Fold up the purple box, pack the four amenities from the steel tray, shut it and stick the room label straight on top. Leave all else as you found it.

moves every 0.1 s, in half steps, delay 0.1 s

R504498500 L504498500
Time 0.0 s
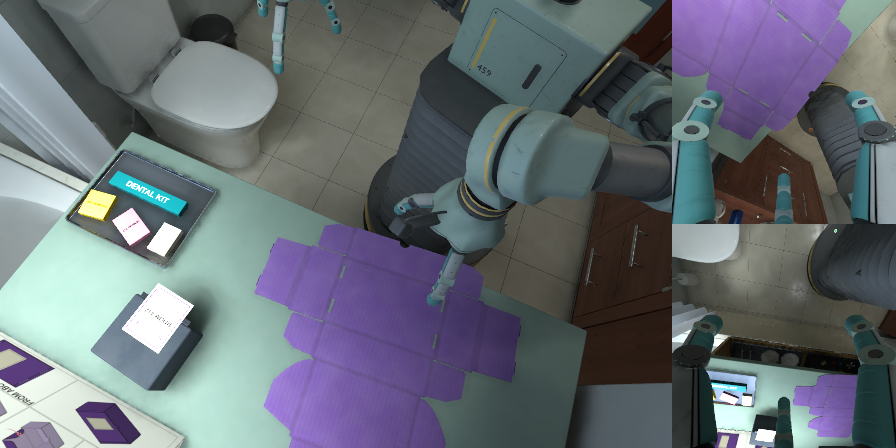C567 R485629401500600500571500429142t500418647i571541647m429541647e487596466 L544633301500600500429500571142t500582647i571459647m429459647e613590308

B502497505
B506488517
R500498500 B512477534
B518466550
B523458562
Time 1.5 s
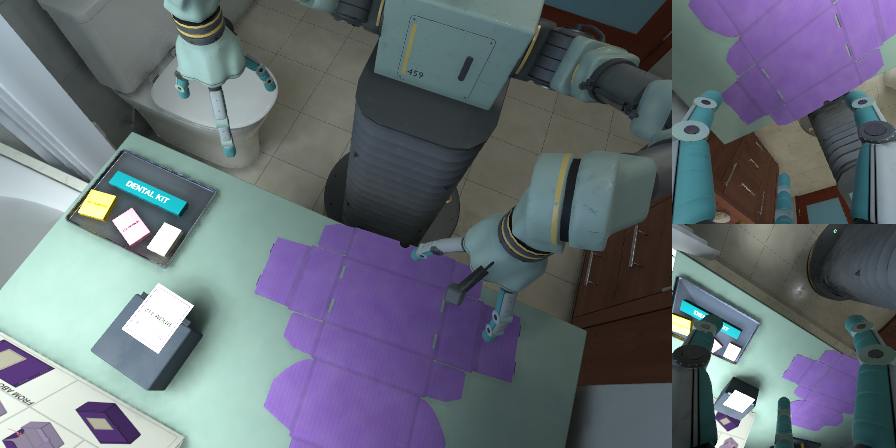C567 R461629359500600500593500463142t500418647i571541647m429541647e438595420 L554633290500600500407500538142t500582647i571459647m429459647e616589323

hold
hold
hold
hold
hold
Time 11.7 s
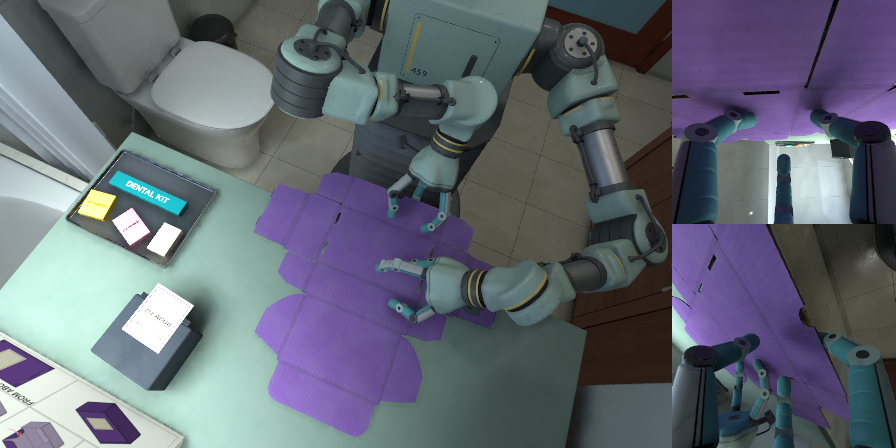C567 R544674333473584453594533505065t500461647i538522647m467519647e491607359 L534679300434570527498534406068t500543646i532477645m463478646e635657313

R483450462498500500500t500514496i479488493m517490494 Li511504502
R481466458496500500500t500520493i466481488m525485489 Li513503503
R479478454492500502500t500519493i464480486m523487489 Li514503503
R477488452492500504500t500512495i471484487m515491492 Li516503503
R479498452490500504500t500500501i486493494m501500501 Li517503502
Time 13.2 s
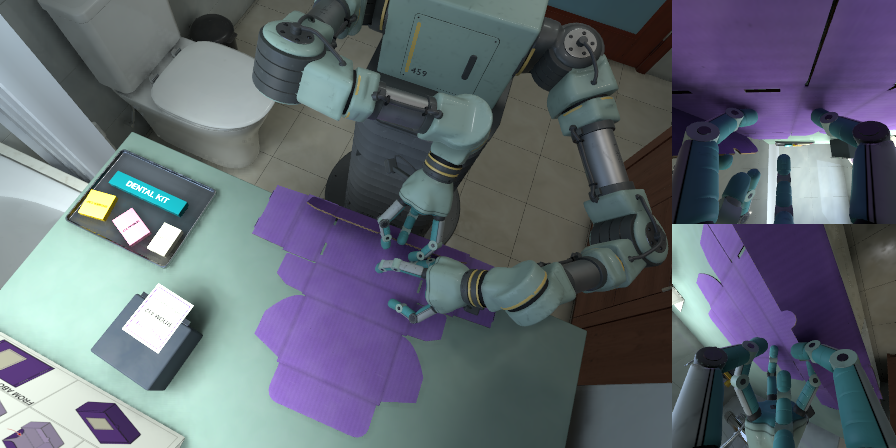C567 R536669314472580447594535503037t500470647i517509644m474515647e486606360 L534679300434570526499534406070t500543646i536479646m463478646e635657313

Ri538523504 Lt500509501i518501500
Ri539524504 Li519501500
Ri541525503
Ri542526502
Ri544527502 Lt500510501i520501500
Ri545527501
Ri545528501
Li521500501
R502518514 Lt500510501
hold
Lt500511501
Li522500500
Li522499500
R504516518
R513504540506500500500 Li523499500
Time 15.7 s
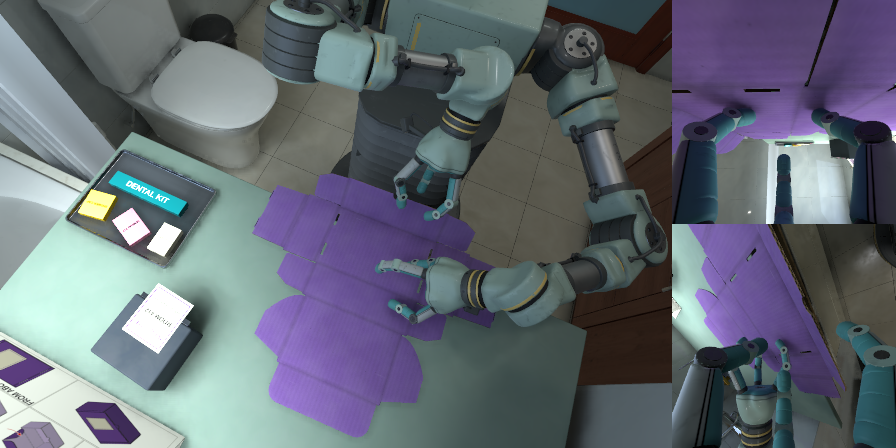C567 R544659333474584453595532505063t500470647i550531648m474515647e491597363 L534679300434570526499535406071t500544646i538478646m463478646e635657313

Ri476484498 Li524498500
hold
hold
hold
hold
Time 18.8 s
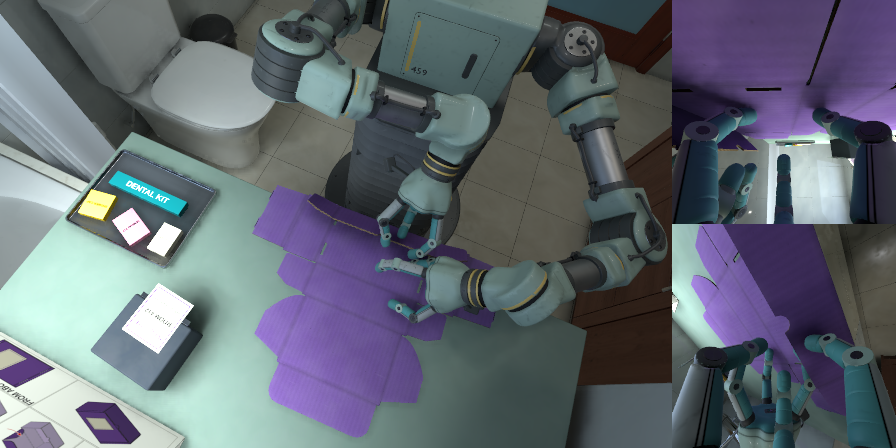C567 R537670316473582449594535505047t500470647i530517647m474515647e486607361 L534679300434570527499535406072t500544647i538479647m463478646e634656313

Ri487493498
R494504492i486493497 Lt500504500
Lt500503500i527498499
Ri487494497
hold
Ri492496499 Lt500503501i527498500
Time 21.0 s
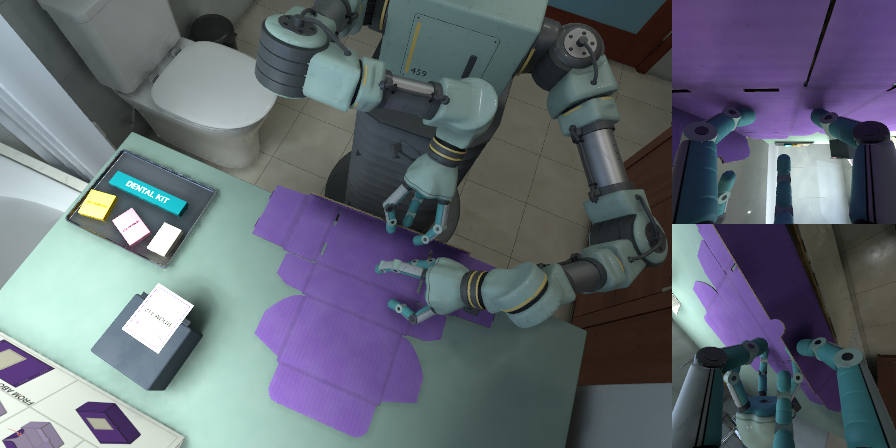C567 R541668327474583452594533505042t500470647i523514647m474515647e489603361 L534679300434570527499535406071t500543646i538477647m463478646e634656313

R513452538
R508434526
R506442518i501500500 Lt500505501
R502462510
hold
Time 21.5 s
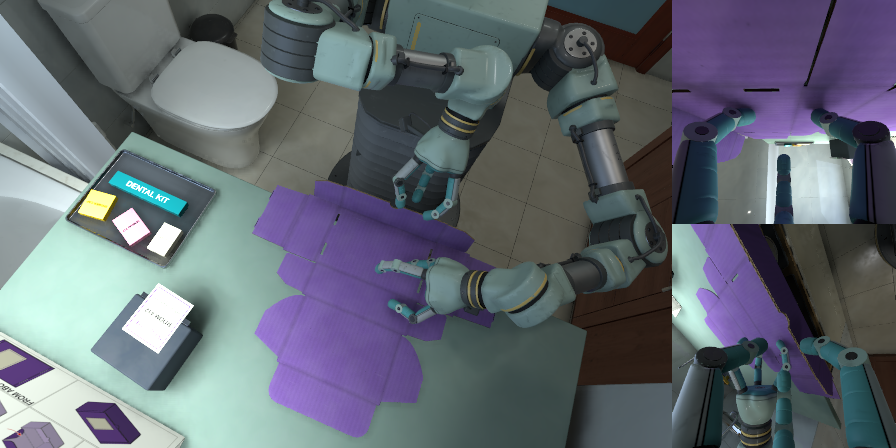C567 R543659333474584453594533506044t500470647i526515647m474515647e490597363 L534679300434570527499535406071t500543647i538477647m463478646e634656313

Li528499498
hold
hold
R456490499500502488500t500493500i506504500m494504500 Lt500506500
R412484495500502476500 Li528500499
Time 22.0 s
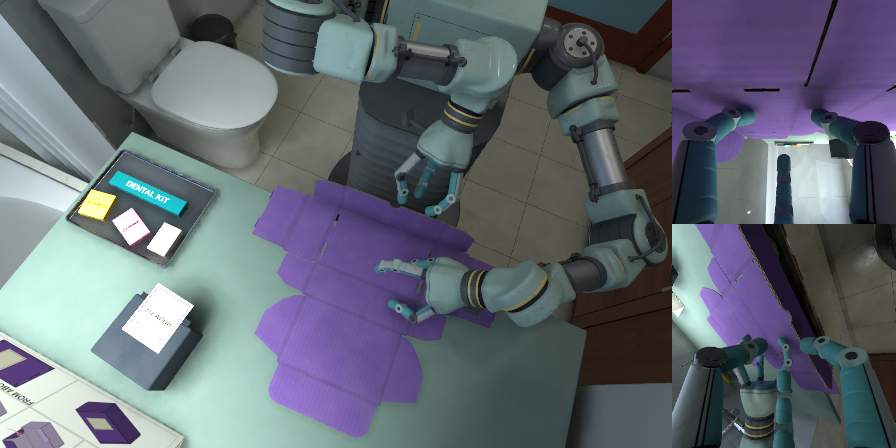C567 R541658333475585454595531506050t500467647i528516647m471517647e489597364 L534679300434570527499535406071t500543646i538477646m463478646e634656313

R372480488499506460500m495503500
R356484484499506448500 L498518506i528500499
R354494476499508442500 L498498506t500505501
R354504470499508438500 L500476508500500496500
R357514462499508436500 L504470520496500486500
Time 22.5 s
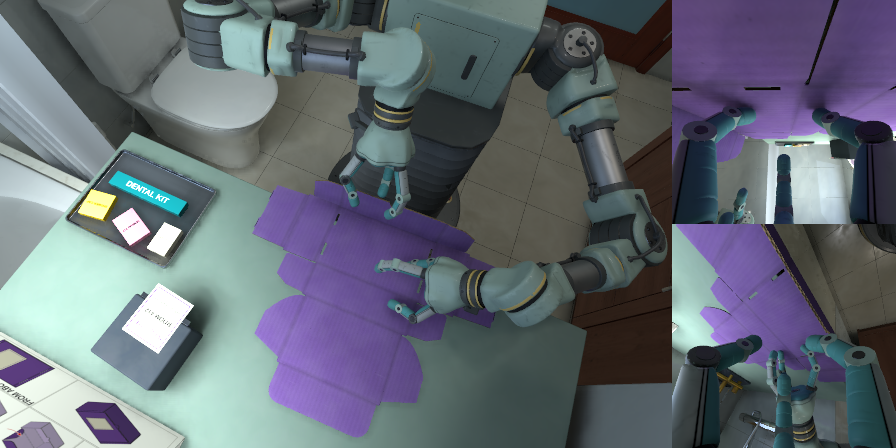C567 R518656329501589454600500502057t500463647i532518647m468519647e453613380 L534678300434570527500536407076t500547647i542479647m463478646e634656313

R359520458499510436500 L510474534490500476500t500499500
R363522452499510436500 L515484548486500466500t500497500i514501498
R367524442499510436500 L515490554483500462500t500496499i504502499
R377524428497510436500 L515492554483500460500t500497500i490502501
R387524412497510436500 L515494552483500462500i479501501
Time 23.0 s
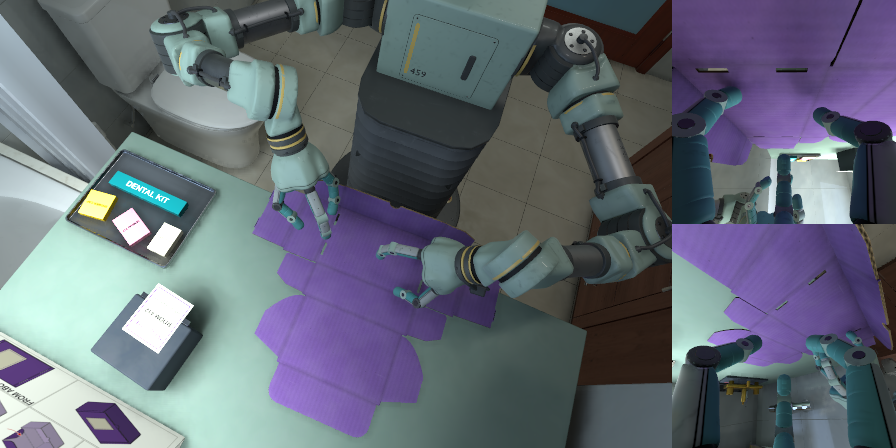C567 R491661317539579453589454496058t500463647i532519647m468519647e434637400 L537675309452585520507526404083t500544647i558480646m462478646e632646311

R402522395497510436500 L515506548488500472500i479501501
R416520385499510436500 L517518542i485498500
R428520381499510438500 L514530530i492498500
R436522381499510440500 L510532516498500498500
R444530389497508454500 L506524510492500502500
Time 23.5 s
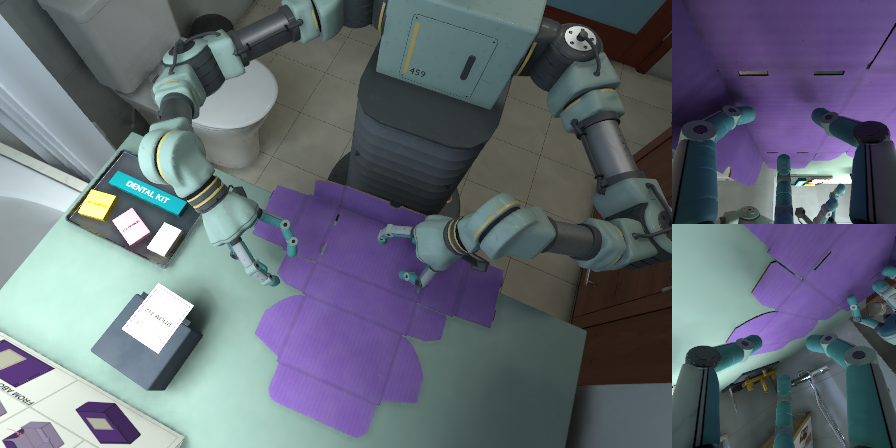C567 R475664295565557450562422491058t500463647i532519647m468519647e439649394 L539680315461591516509521403072t500544647i539478647m462478646e630643310

R453538397498506470500 L504512508484500508500
R463540419 L504504508476500512500
R479528448 L504502510470500514500
R498514472 L504502510472500514500
R520502484 L502504508480500510500t500501500i501501501
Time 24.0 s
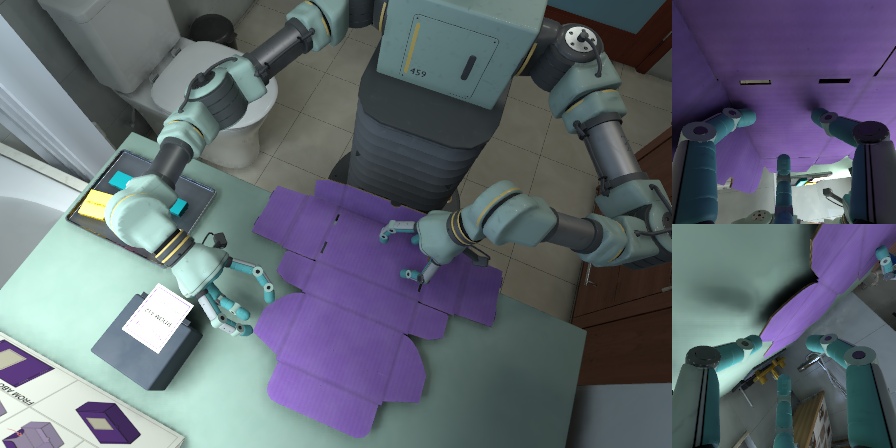C567 R470670282569550448554416491058t500463647i532519647m468519647e450649379 L540680316454589502508506401071t500543647i537477646m462478646e634644311

R538498485
R552498483500500500500 Li502502501
R548498483 Li502501502
R534498490
Li503501502
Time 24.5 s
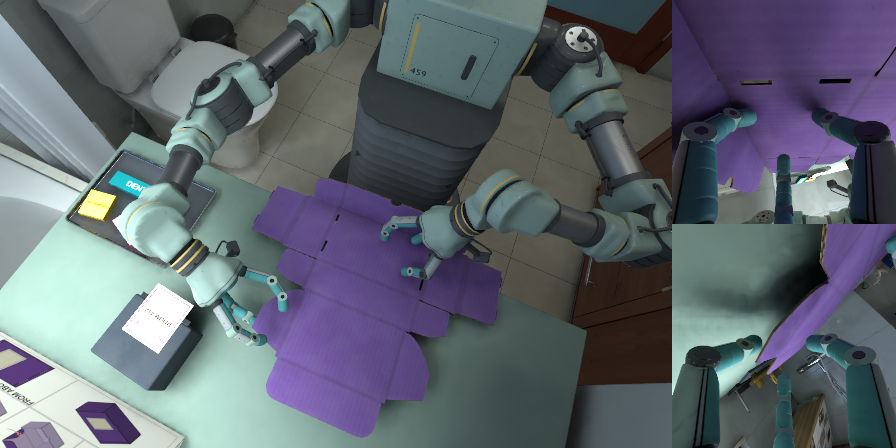C567 R478670278569550448554416491058t500463647i532519647m468519647e452650377 L540679316453588500508504400071t500544647i537478646m462478646e635644311

Lt500501500
L498506500
Li504501501
hold
hold
Li504502501
R502498504
R504496504 Li505502501
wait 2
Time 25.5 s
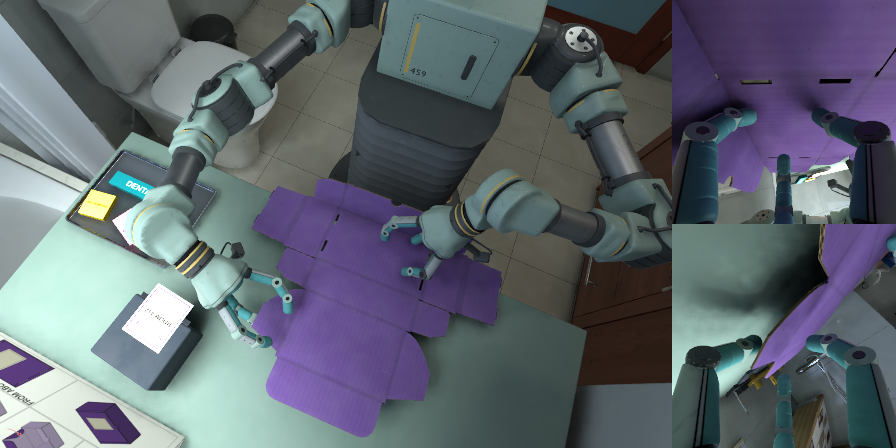C567 R478670278569550448554416491058t500463647i532519647m468519647e452651377 L540679316453588500508504400071t500544646i537478647m462478646e635644311

Lt500502500
Li505502501
Li506502501
hold
L498508496508500498500
R502496502 L496510492518500492500
R504472508500498492500 L494512490528500488500i506501501
R508444514500494484500 L494514490532500486500t500501501
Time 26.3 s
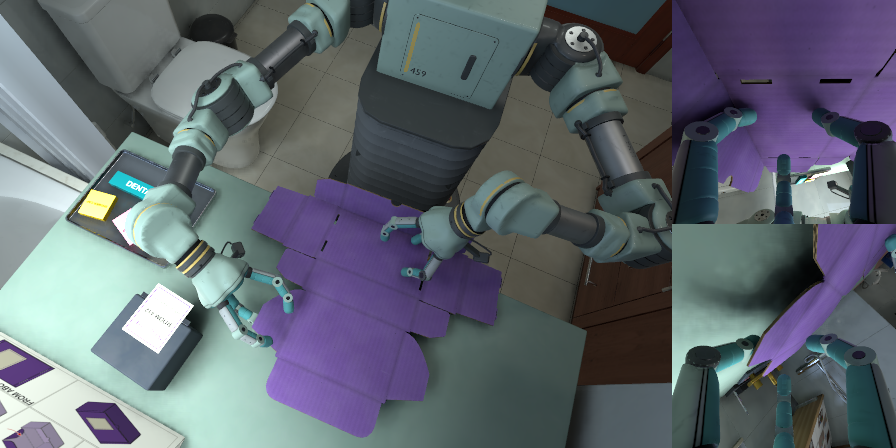C567 R478669279570550448554416491058t500463647i532519647m468519647e452651377 L539680316456590506508510401071t500544646i537478647m462478646e633644311

R510422520500490472500 L496514494526500490500
R514418524501488464500 Lt500502501
R516424528501486458500 Li506502500
R520428534501484456500 Lt500503501
R525428544503482458500t500504500
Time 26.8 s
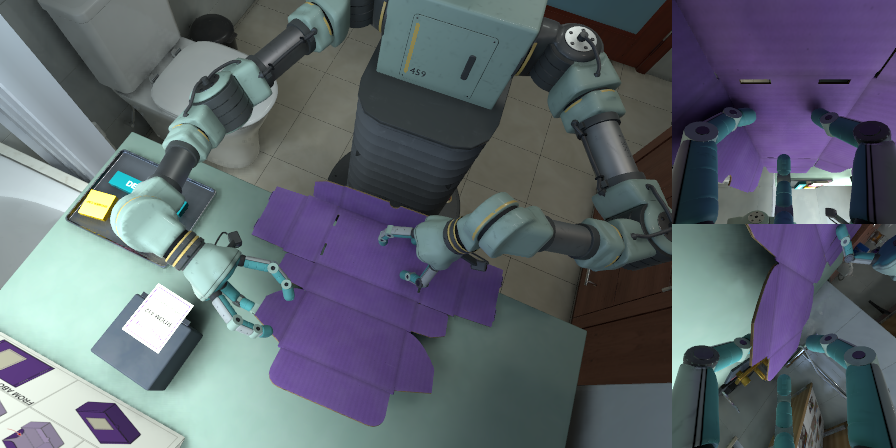C567 R480657282581535454537407493059t500460647i532519647m468519647e452648376 L539680315461591514510520402071t500543646i538478647m462478646e631643310

R527428554507482462500t500504499
R531428564518482470500t500504499
R533434570528482476500t500504499 Lt500504501
R533444572536484479500
R531456568540486483500 Li505503501
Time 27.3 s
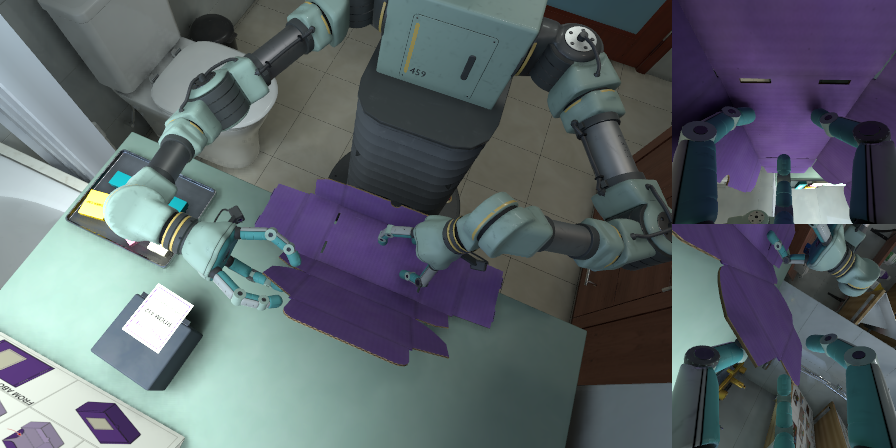C567 R486643293592520466516402487058t500463646i532519647m468519647e449648380 L539680315461591515509520402072t500543646i539478646m462478646e631643310

R525470552532490488500t500503500 Li504502501
R514484530518496494500 Lt500505502
R500502494496502502500 Li503502501
R485518464476506508500
R477536440464510513500 Lt500506501i503502501
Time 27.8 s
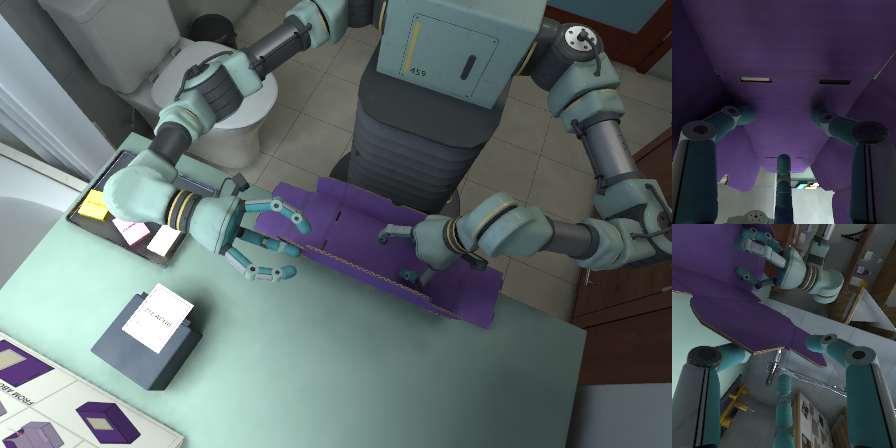C567 R488639300594519472512404475057t500465647i532519647m468519647e447648382 L539680315461591515509520402072t500543647i539478647m462478646e630643310

R473552428460514517500 Li503502501
R473562428466518522500t500500499
R475570436476518532500t500499500 Lt500506500i502502501
R475572446487520540500 Li502501501
R479570458495518546500t500499500
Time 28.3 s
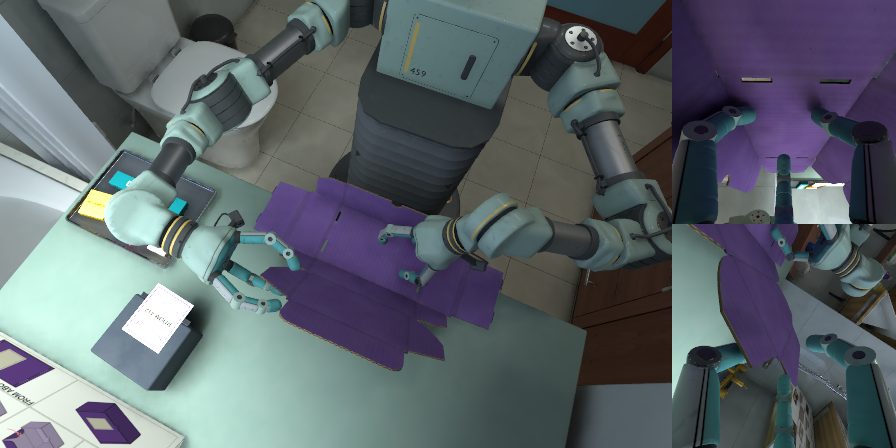C567 R483650286588524459524403494057t500465646i532519647m468519647e452648376 L539680315461591516509521403072t500544647i539479646m462478646e630643310

R482570466497518548500t500499500
R484570474499518548500t500499500 L500508500t500505500
R490554482499514536500 L500490500i502501501
R494532492 L504466496t500509500i505499501m496498500
L532456482502500508500t500517499i514494500m489494500
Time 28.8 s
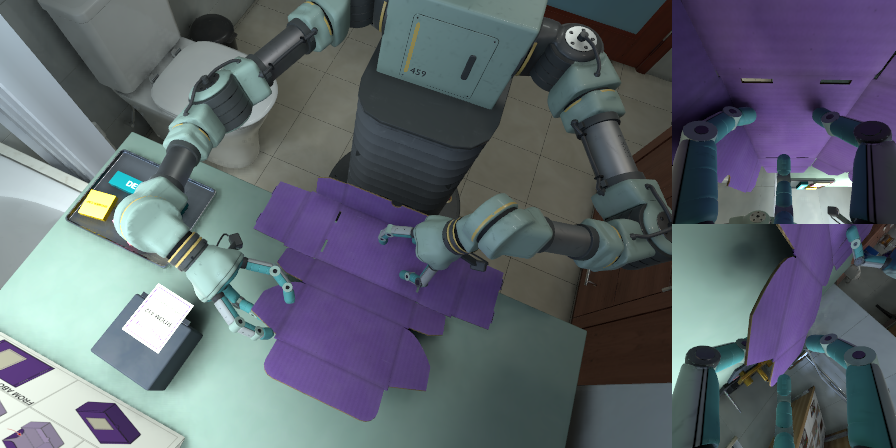C567 R479664280573547450550414492058t500463646i532519647m468519647e451648378 L539680315461591516509521403074t500547647i539479647m462478646e630642310

L569454463504500514500t500511500i511493500
L601466447508500520500t500503500i505495499
L617474438508500522500t500497500
L623478434510500524500t500497500
L623480434508500522500
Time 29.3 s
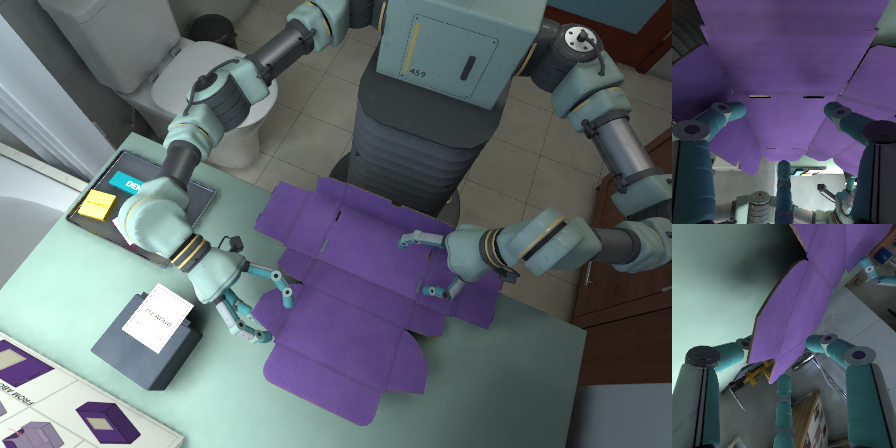C567 R479664279571548449552415492058t500463646i532519647m468519647e451648378 L556672305451585520506526404096t500557646i549472647m452472646e648643315

L621492436508500522500
L615506442508500522500
L587526459
L552540477504500510500
L522540492
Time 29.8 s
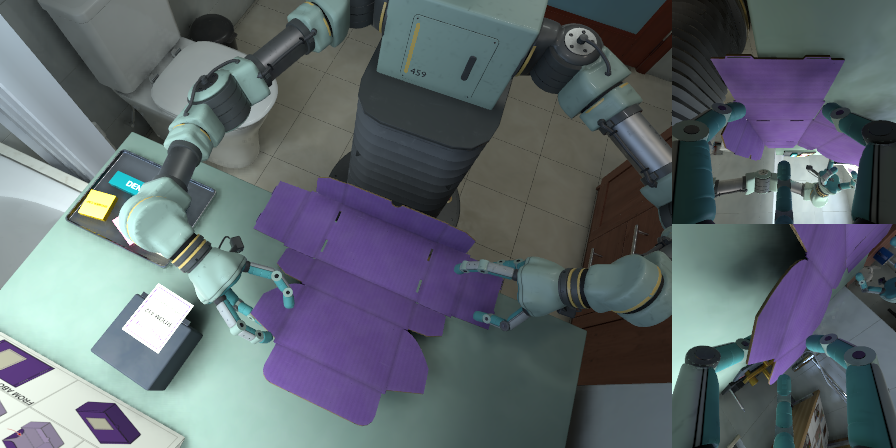C567 R479664279571548449552415492058t500463646i532519647m468519647e451648378 L575674295441577524502532405096t500556646i549472646m452472646e664646323

L504534500
L500526502
L498522504
L500518504
hold
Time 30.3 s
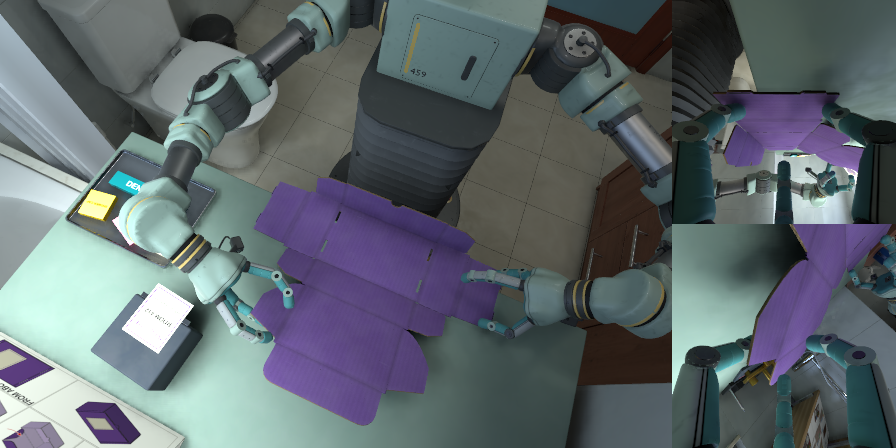C567 R479664280571548449551415492058t500463646i532519647m468519647e451648378 L576678294440576524502531405095t500556646i547471646m452472646e665648324

hold
Li502502501
Li503503501
hold
Li504504501
R498500508500504500500 Lt500502501
R496500518500506500500 Li504505502
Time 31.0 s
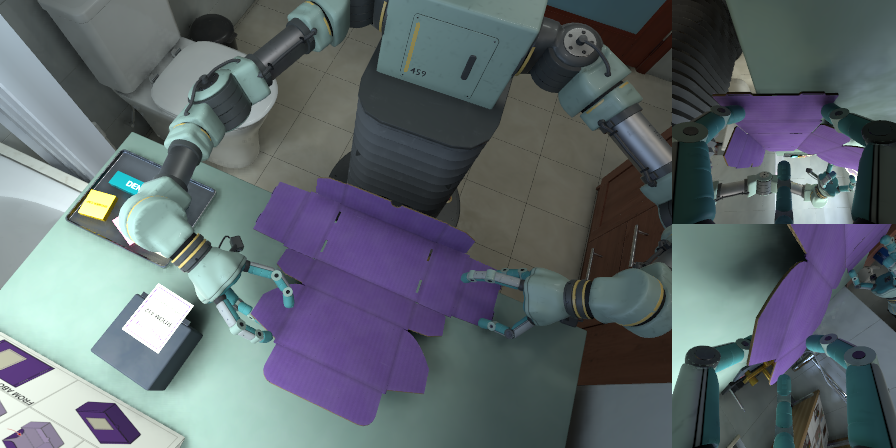C567 R479664280571548449551415491058t500463646i532519647m468519647e451648378 L576678294440577524501531405095t500555646i547470646m452472646e665648324

R498482524500502488500 Lt500503501i505505502
R504456528500494472500 Li505506501
R512436528499488460500 Lt500503500i506506501
R516428532499484454500
R523424540501482454500
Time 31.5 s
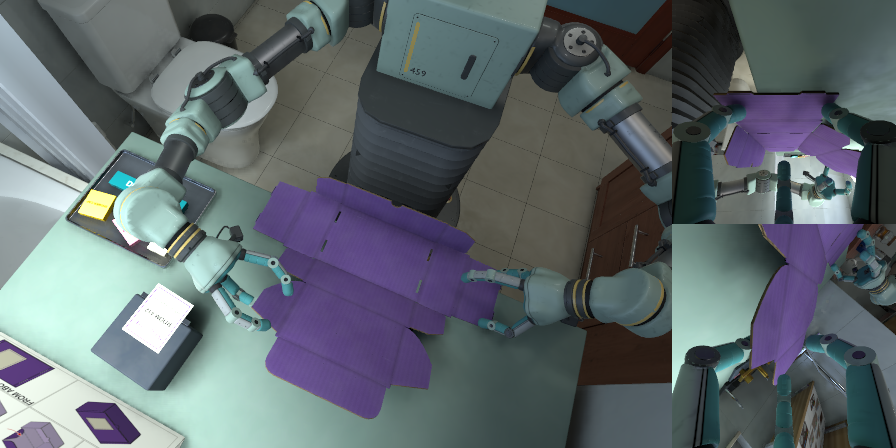C567 R480657284580536451537407493058t500463646i532519647m468519647e449650381 L576678294441577524502531405095t500556647i547471647m452472646e665648323

R527422550507480456500 Li507506500
R531424564517480462500 Lt500503500
R535426572528482470500
R537438577538484475500 Li507506500
R537450577542484479500
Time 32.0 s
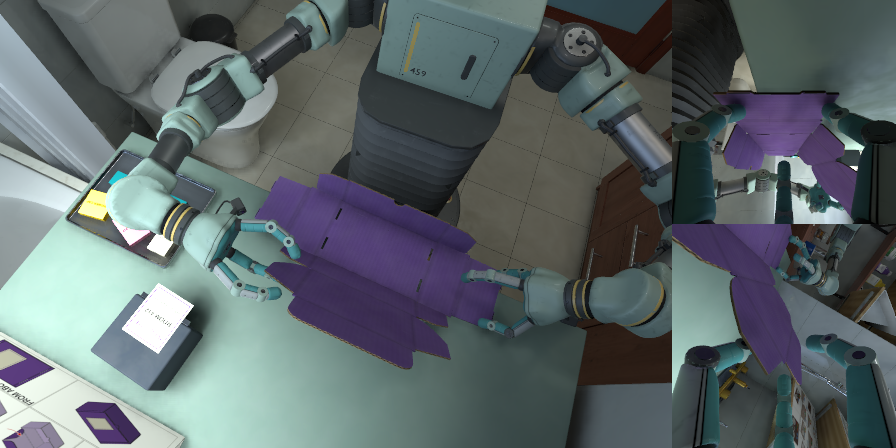C567 R486643296591519464515402484058t500463646i532519647m468519647e446650384 L576678294441577524502531405095t500556647i548471646m452472646e665648323

R537466577546486481500 Li507506500
R537478577548486481500
R539492579550488481500 Lt500504500i507506501
R543504581548488483500
R547520575546488491500t500500501
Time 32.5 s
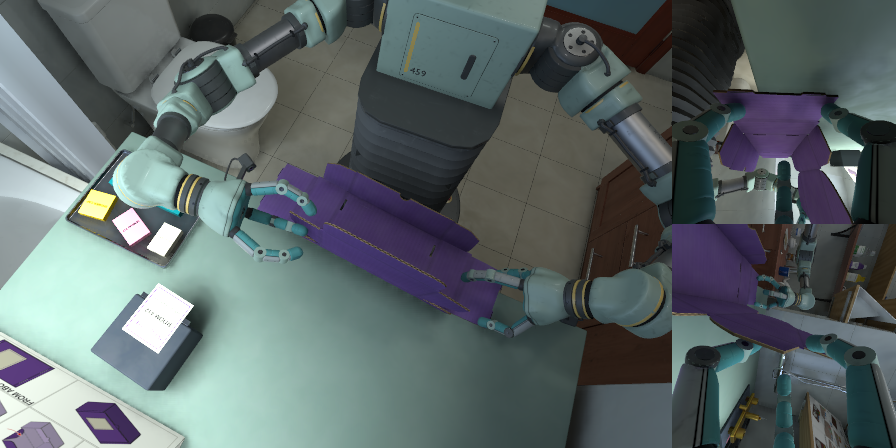C567 R493639313596517479505412453057t500464646i532519647m468519647e441652391 L576678295441577525502532405095t500555647i549472646m452472646e664648323

R549538565542488503500t500499501e490522520
R551546547534490520500 Lt500505499
R548550533526492534500
R544548519519494544500
R540548513515494550500t500498500 Lt500505500i507506501
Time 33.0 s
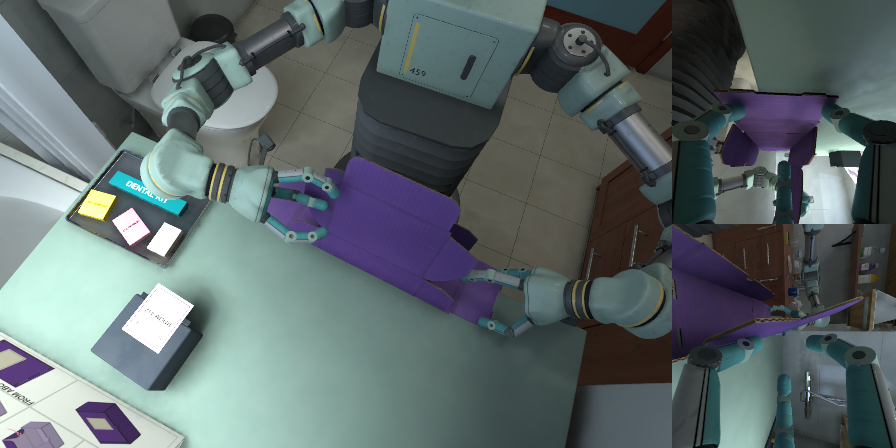C567 R502648321593535489521426437057t500464647i532519647m468519647e439653393 L576678295441577525502532405095t500556646i548472646m452472646e664648323

R538550507513496550500
R536552505513496552500
R536562499513496548500t500497500
R536568495511496542500 Lt500505501
R530558494508496528500
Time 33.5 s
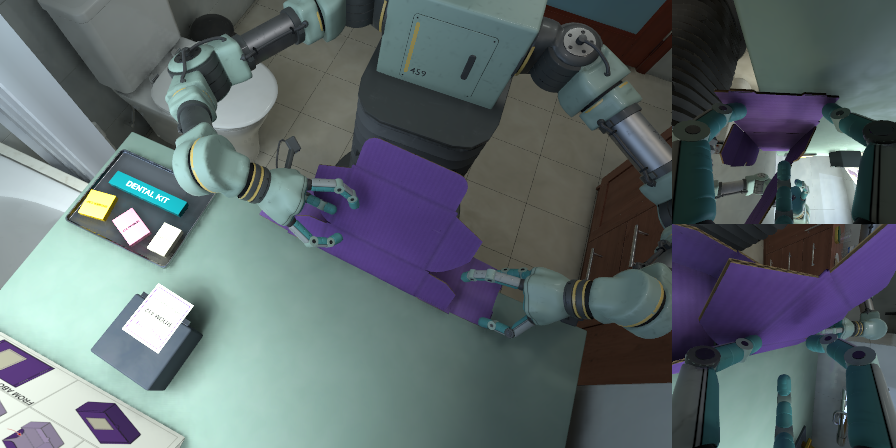C567 R508659322579561495542440432059t500461647i532519647m468519647e441645389 L576678295441577525502532405095t500556646i548473647m452472646e664648323

R520538494
Li508504500
Rt500506500 Lt500505500
Rt500507500
Rt500508500
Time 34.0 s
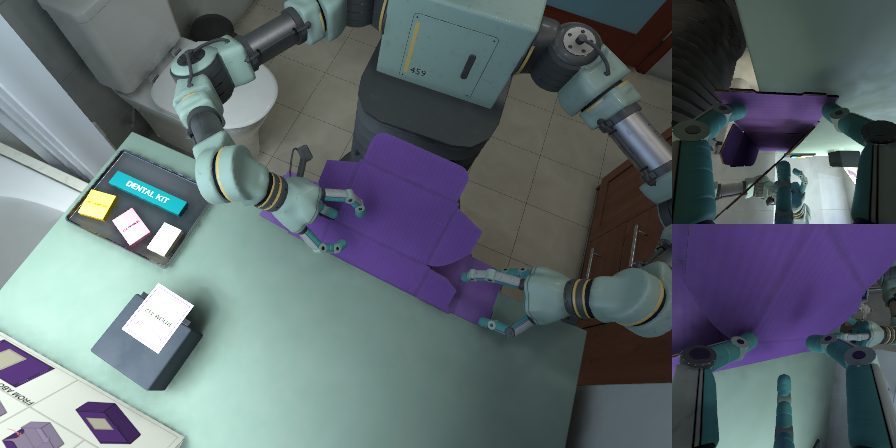C567 R509663322574567499548446431061t500458647i532519647m468519647e443643386 L576678295441577524502532405095t500556647i548473647m452472646e664648323

Rt500508500
Rt500509499
Rt500510499
Li508503500
Rt500510499
Rt500511498
Rt500511498
Rt500511498 Lt500506499
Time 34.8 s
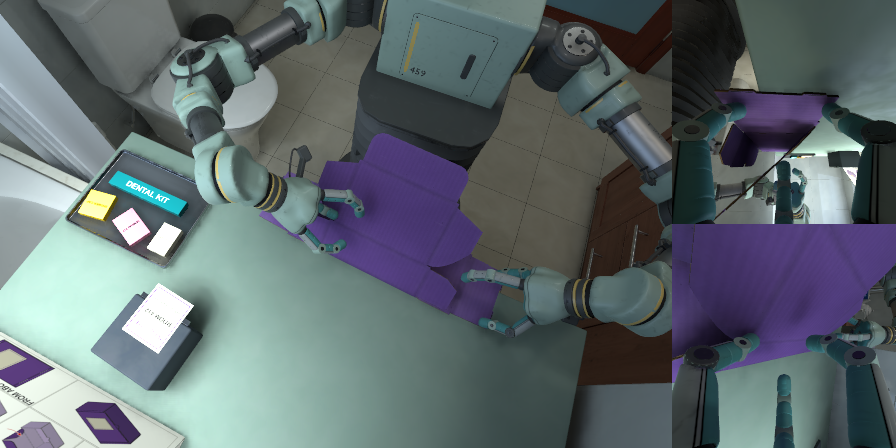C567 R509664322574567499548446431060t500460647i532519647m468519647e443643386 L576678295441577524503532405095t500556647i548473646m452472646e665648323

Rt500512498 Li508503501
hold
Rt500512498
Li508502501
Lt500505500
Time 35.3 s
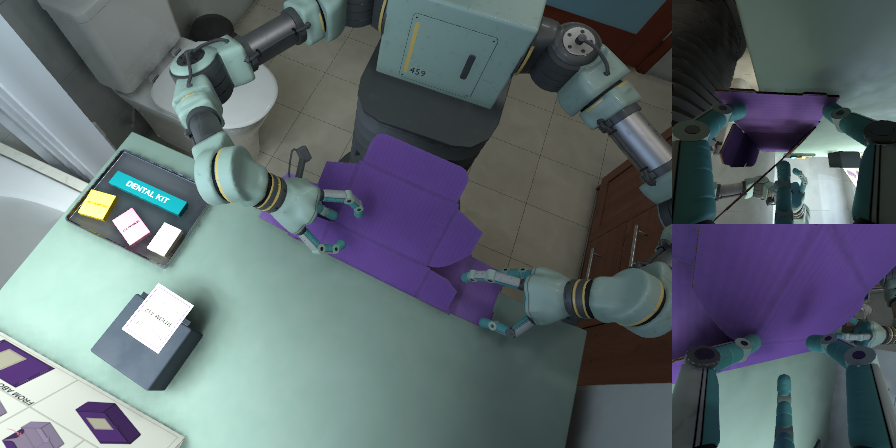C567 R509664322574567499548446431058t500462647i532519647m468519647e443643386 L576678295441577525503532405096t500556646i548473647m452472646e664648323

hold
Rt500511498
hold
Lt500505501i509501500
hold
hold
Lt500504500
hold
Rt500511497 Li508501500
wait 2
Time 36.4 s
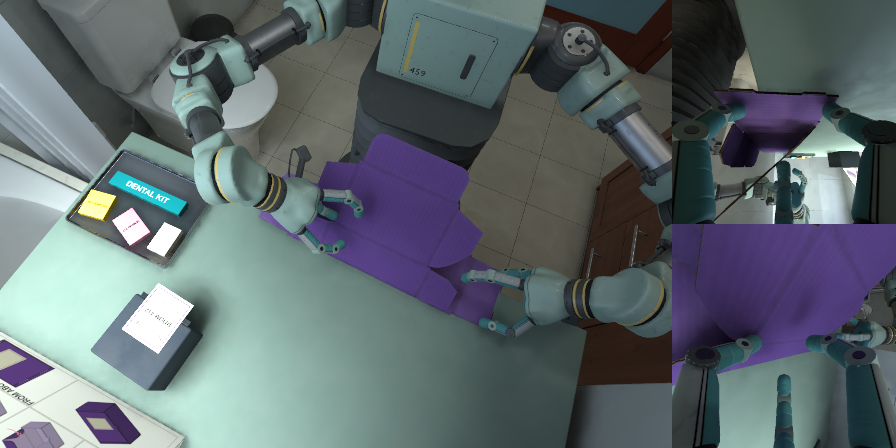C567 R509664322574567499548446431057t500464646i532519647m468519647e443643386 L576678294441577524503532405096t500556647i549472646m452472646e665648323

Rt500510498
Li508501501
Rt500509499
R510498492
R500482472496502494500t500508499 Lt500503500i508500501
R487460448494504488500
R479448446490504476500
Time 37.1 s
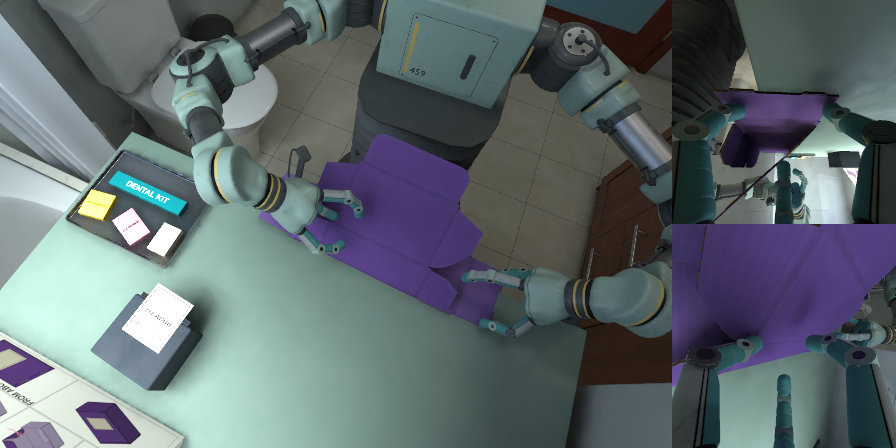C567 R508663321574567499548445431057t500464646i532519647m468519647e444642385 L576678294441577524503532405096t500557646i548472647m452472646e665648323

R475446462487506464500
R474450480485506456500t500507499 Li509501500
R470454492487506452500t500501500 Lt500503501i510501500
R464454497487506452500t500495501 Lt500503501i510502500
R462456497489504452500t500493501
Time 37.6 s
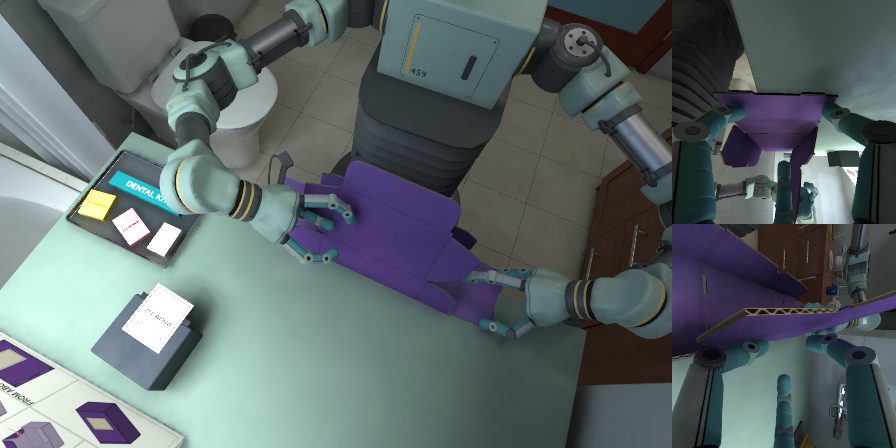C567 R503653314588548492532431434053t500471645i532519647m468519647e443646386 L576678294441577524503531405095t500556647i548471647m452472646e665648323

R462458493485506452500t500494501
R462458491483508454500t500495501 Li511503500
R462456489476508466500t500496501 Lt500503500
R462452489470508478500t500497500
R466454482462508495500
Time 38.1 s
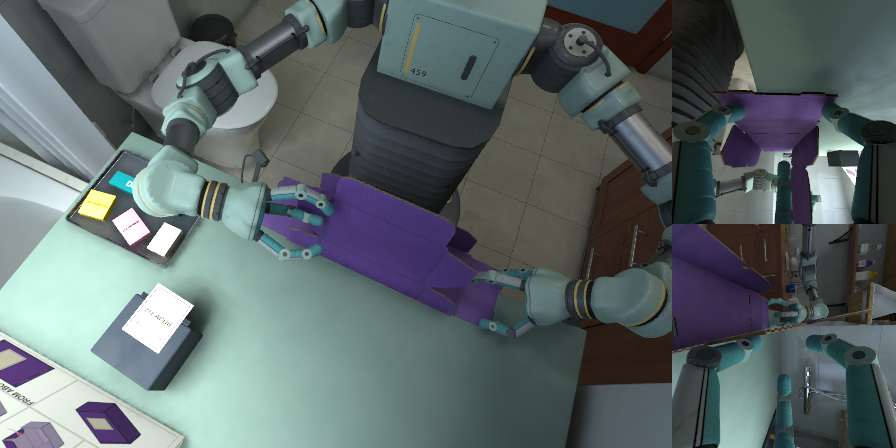C567 R496644312597520485508419442058t500463647i532519647m468519647e442653389 L576678294441577524503531405096t500556647i548471647m452472646e665648323

R470464474458510505500t500501500
R471478460456510513500 Li511503499
R471494446456512515500 Lt500503500i511504499
R471508438456512517500
R467518438458512517500 Li511504500
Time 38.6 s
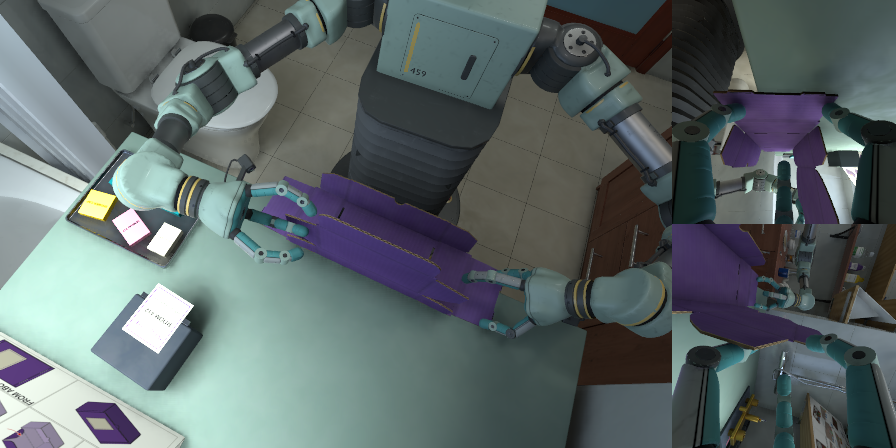C567 R490639305595518474508406466058t500463647i532519647m468519647e444650387 L576678294441577524503531405096t500556647i548471646m452472646e665648323

R451520461466508514500
R436516487476506510500
R442508505 Li512504500
R462502511
hold
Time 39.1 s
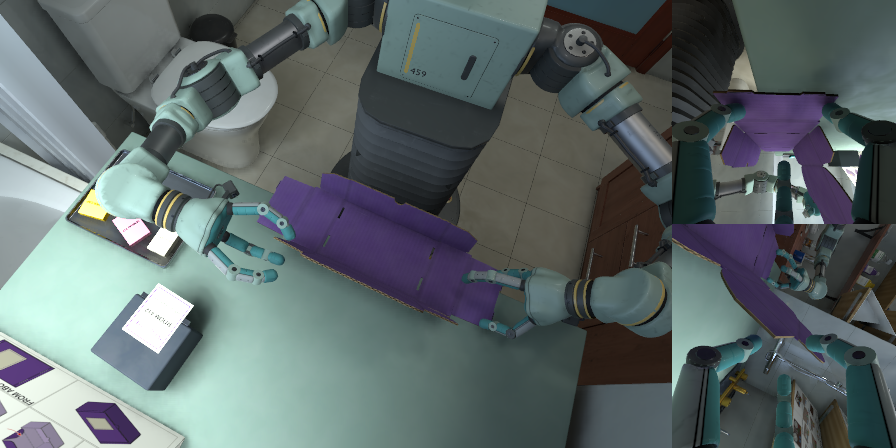C567 R480642300592519465514402484058t500463647i532519647m468519647e444648386 L576678294441577524503531405096t500556647i548472646m452472646e665648324

L496518504t500502500i512504500
hold
hold
hold
R472502508498500500500 Li512505500
R448502517496502502500
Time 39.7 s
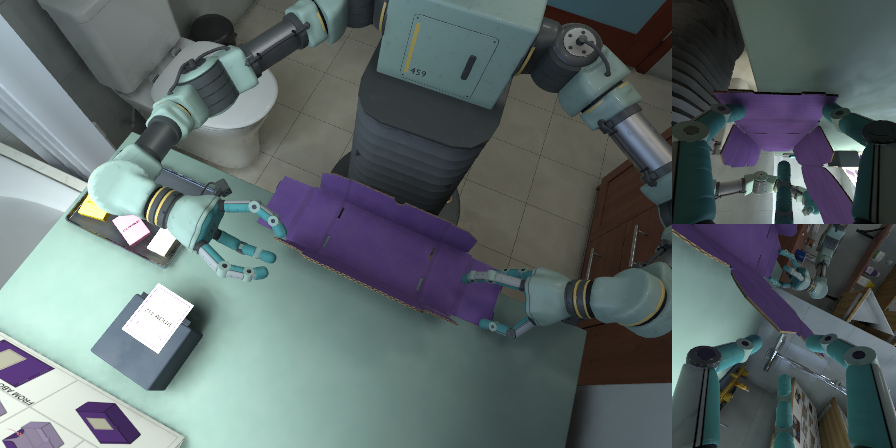C567 R479642300592519465514402484058t500463647i532519647m468519647e444648386 L576678294441577524503532405096t500556646i548471646m452472646e665648323

R444502517
Lt500502500
R486500506498500500500
hold
Lt500501501
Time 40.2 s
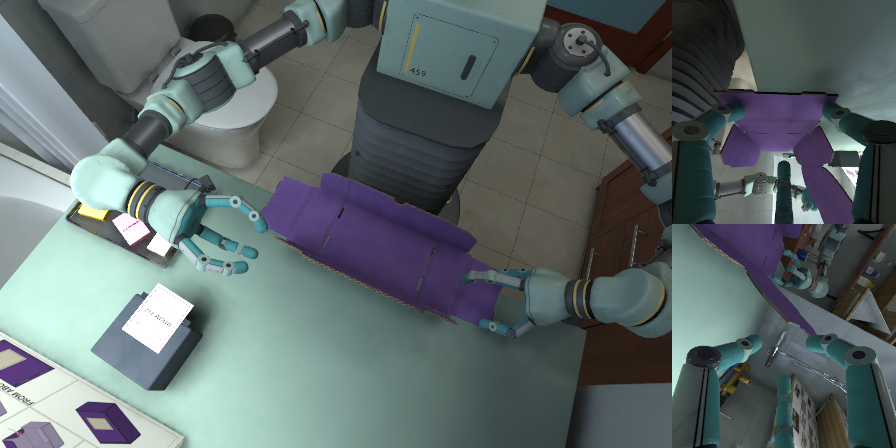C567 R471642302591519464515402486058t500463647i532519647m468519647e443647387 L576678294441577524503532405096t500556646i548472646m452472646e665648323

hold
R502504504t500505500i496498500m504498500 L496512504t500497500i503505500m504502500
R502532516496498506500t500506500i496497500m505497500 L496486504t500489500i491507500m511506500
R504564532488496512500t500506500i496497500 L492454508500502500500i490507500
R507580542472490528500t500504499i496498499m504498499 L464430525494502490500t500490500i490507500m510506500
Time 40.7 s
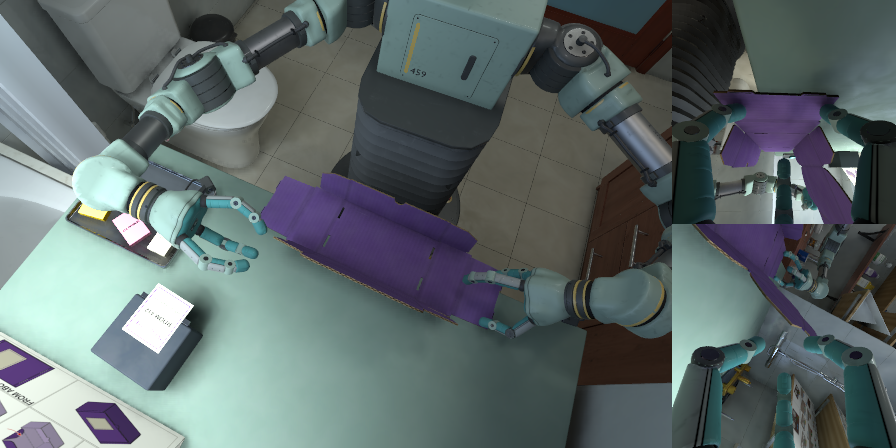C567 R472646303591520465517402488048t500469647i528516647m472516647e441649389 L576677294441577525503532405080t500548647i543476647m460477647e664647323

R507578546455486543500t500510497i488493496m512493496 L435416545488504476500i495502500m504503500
R509568546443482555500t500501500i499499500m501499500 L405426563483504464500t500496500i495502500m503502500
R513566544437480561500t500498501 L391440568481506458500t500495499i494503499m506503499
R517562544435478563500 L383454568481506458500t500484496i479512494m521512493
R523560544435478563500 L379466568479506458500t500496499i495503499m505503499
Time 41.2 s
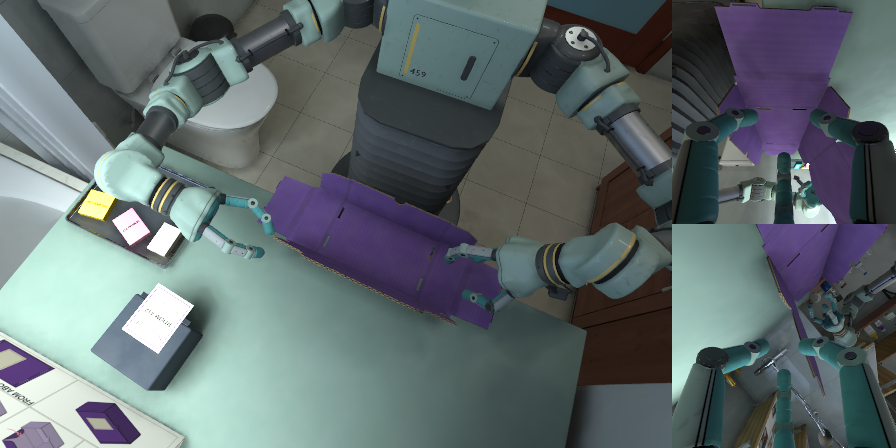C567 R473663312584540464551419528042t500471647i526514646m475515646e436655400 L558664305461591517505521402046t500533644i526485644m476486644e647635314

R529556546435478563500t500499500 L377480568479506458500t500503502i504498502m494497502
R535554546435478563500e481530564 L381498566481504458500t500507502
R541554539435478563500e487534556 L405534551486502470500t500504501
R544552527439480559500e491530548 L434572533492502482500
R536538515455486545500e496524530 L466596514i501499500
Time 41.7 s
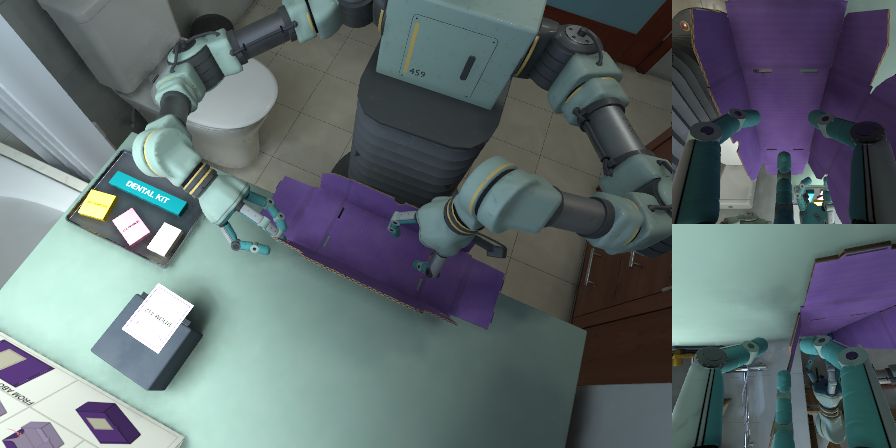C567 R479674319570555454569465563044t500470647i526515646m474515647e432661413 L538669315483598509507510401063t500540646i534480647m466480647e619625310

Re498510514 L488598506
L498576502
L500552502
L500534502
L502524502
